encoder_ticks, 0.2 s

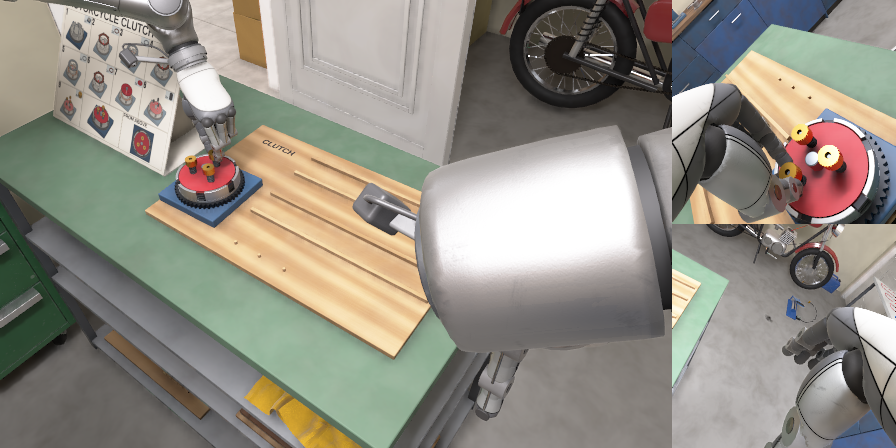R joints 82 93 -57 115 -93 75 -135, 535 -317 304, 0 0 -100, 100 0 0, 104, tips 9 -10 133, 25 112 135, 7 113 135, -11 113 131. L joints 84 76 -91 95 138 -59 -75, 599 331 90, 0 0 -100, 6 100 0, 4, tips 16 -36 133, 17 -64 135, 7 -48 67, -11 -46 60. Torso joints 585. Camera 283 -392 659, 45 55 -71, 76 -65 -2
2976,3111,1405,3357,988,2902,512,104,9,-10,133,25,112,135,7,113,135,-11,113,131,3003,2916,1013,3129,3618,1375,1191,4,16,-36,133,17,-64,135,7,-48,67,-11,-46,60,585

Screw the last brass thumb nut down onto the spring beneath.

2976,3112,1405,3358,988,2901,512,104,9,-10,133,25,112,135,7,113,135,-11,113,131,2992,2888,1038,3091,3623,1294,1111,0,17,-74,114,26,-23,110,7,-48,67,-11,-46,60,585
